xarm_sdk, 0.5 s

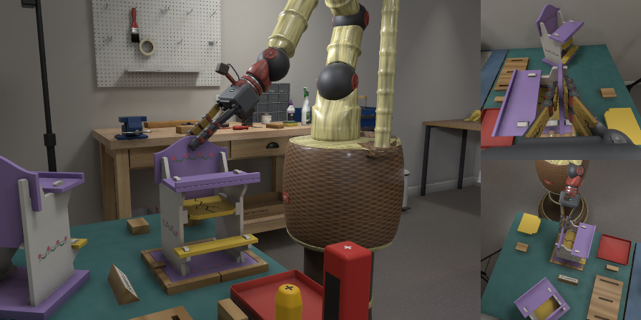R 536 329 279, 74 21 -64, 27 -96 -1, 8. Camera 639 1286 419, -21 -96 -19, -98 22 0
arm.set_servo_cartesian([536.0, 329.1, 279.3, -179.5, -50.0, 15.1])
arm.set_gripper_position(54)

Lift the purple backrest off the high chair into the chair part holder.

arm.set_servo_cartesian([535.7, 328.2, 345.7, -179.6, -50.0, 15.2])
arm.set_gripper_position(2)
